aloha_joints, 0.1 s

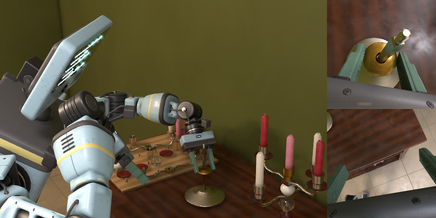R joints 123 45 -43 136 -87 110 -114, 401 -179 355, 54 20 -82, 34 -94 0, 110. L joints 101 54 -68 88 -72 64 -48, 598 240 118, 19 -63 -75, -96 -28 -1, 49. Torso joints 350. Base. Camera 493 -1256 928, -2 93 -37, 100 0 -4
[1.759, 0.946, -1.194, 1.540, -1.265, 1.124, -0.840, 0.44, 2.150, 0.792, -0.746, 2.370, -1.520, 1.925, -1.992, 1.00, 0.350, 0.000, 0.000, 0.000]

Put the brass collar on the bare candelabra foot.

[1.685, 0.933, -1.204, 1.519, -1.285, 1.063, -0.891, 0.39, 2.150, 0.794, -0.745, 2.371, -1.520, 1.925, -1.993, 1.00, 0.350, 0.000, 0.000, 0.000]
